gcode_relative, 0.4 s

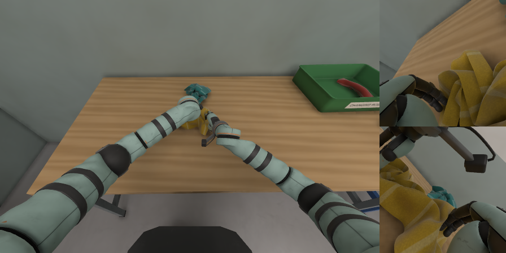R 591 -87 27, 43 8 -90, 88 18 44, 43, tips 12 11 105, 18 67 105, 4 67 105. L 603 79 16, 3 4 -100, -62 -78 -5, 37, tips 13 -14 104, 18 -64 105, 4 -64 105. Base. Head 0 42. Camera 154 -1 543, 63 0 -77, 0 -100 0

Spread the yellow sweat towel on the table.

T1 G91 G1 X2.8 Y0.9 Z0.1 A0.0 B0.0 C0.0 S43.7
T2 G91 G1 X0.1 Y0.2 Z-1.8 A0.0 B0.0 C0.0 S37.4
